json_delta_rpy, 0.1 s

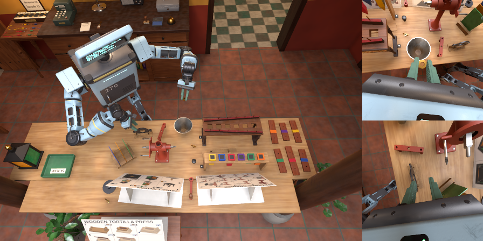R 394 -59 210, 21 27 -94, 84 -54 3, 32. L 455 314 291, 34 -46 -82, -81 -59 0, 19. Base. Camera 1187 -167 1454, -44 26 -86, 58 81 -5

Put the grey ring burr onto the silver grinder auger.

{"right": {"position": {"x": -13.3, "y": 2.9, "z": -8.5}, "rotation": {"roll": 0.2, "pitch": 0.2, "yaw": 0.3}}, "left": {"grip": 0.00}}
